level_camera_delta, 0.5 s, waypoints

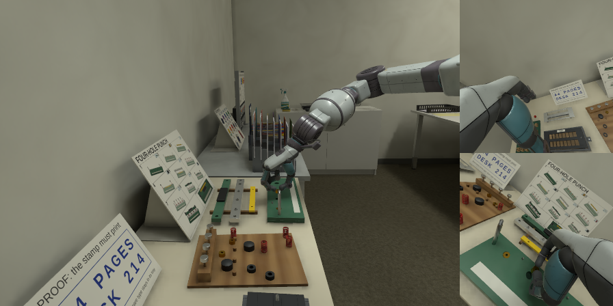R 156 425 1003, -1 100 0, -100 -1 -6, 2, tips 24 41 134, 27 72 136, 9 56 78. L 110 -110 403, 0 100 0, 98 0 20, 119, tips 22 14 152, 30 -130 154, 6 -130 154. Camera 479, -1 26 96, 100 4 0

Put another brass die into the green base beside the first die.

R500515500500500501498t501510496i502491495m500500500 L501500500
